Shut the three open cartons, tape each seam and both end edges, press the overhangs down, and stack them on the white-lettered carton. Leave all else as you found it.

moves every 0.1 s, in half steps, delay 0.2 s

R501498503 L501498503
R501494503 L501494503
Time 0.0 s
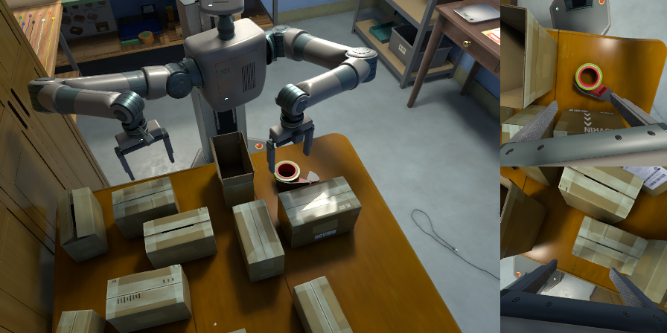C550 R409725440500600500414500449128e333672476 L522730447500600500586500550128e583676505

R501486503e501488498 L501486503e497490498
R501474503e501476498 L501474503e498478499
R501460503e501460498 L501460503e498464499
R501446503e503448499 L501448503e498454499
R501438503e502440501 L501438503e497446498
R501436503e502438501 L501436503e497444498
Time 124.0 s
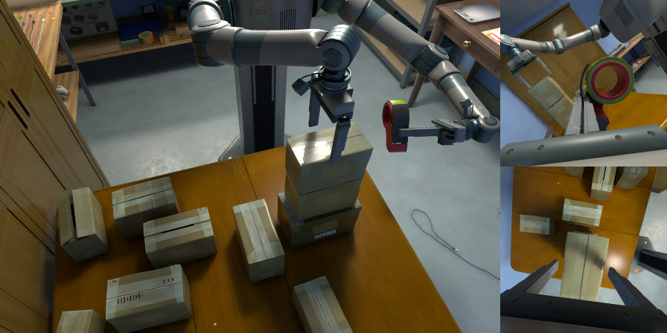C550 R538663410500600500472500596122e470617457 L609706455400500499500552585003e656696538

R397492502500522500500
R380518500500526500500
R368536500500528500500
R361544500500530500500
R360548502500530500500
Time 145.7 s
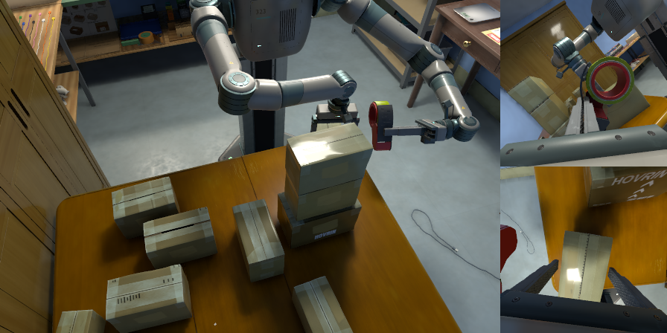C550 R563743477500600500400500499122e482660454 L602716466400500499500552585003e658703551

hold
R497498501500498500479
hold
hold
hold
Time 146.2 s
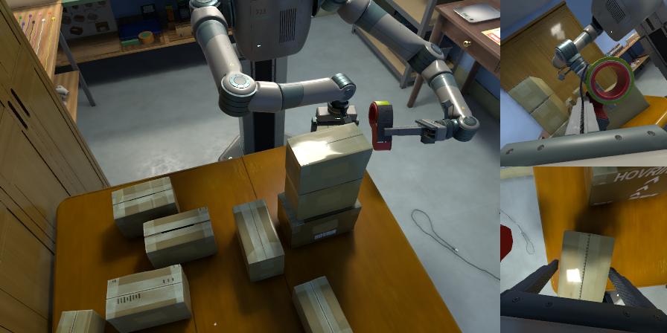C550 R563745477500600500400500499106e482661454 L602716466400500499500552585003e658703551

R496498502498496499500
R496498502498484499500
R496498502500462500500
R497498501500436500500
R499498502500408500500
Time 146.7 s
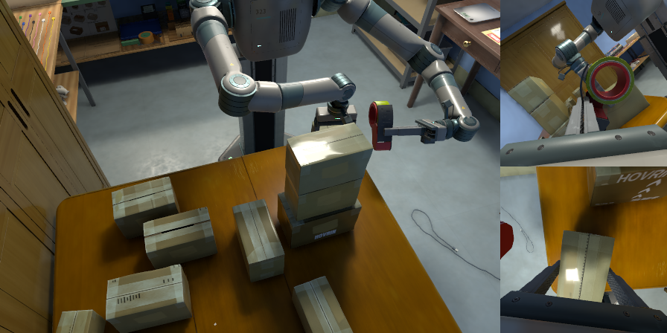C550 R563745477500600500400500491104e482660454 L602716466400500499500552585003e658703551

R499498502498386499500
R499498502498370499500
R497498501498362499500
R497498501498366499500
R497498501498376499500
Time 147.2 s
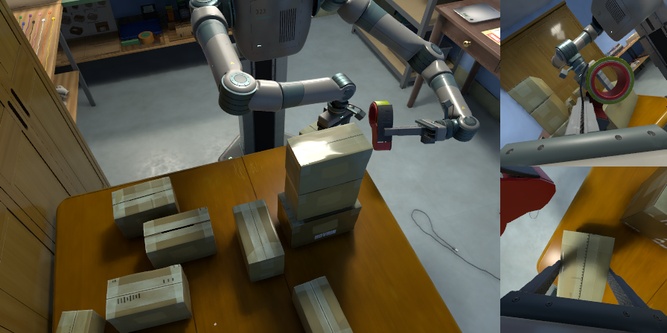C550 R563745477500600500442500418104e483659454 L602716466400500499500552585003e658703551

R497498501498398499500
R499498502500424500500
R497498501500452500500
hold
hold
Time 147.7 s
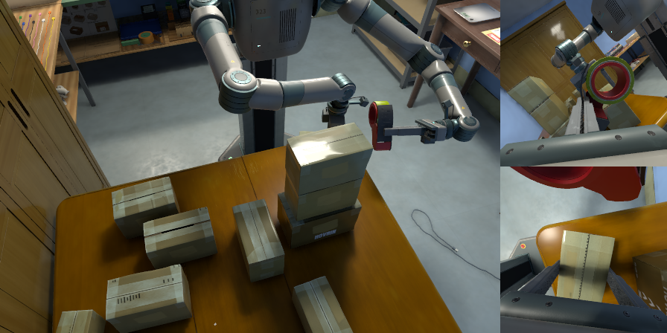C550 R563745477500600500499500400104e483658454 L602716466400500499500552585003e658703551

hold
hold
R499498502 L483498501
L464498501
L431498502
L407498501
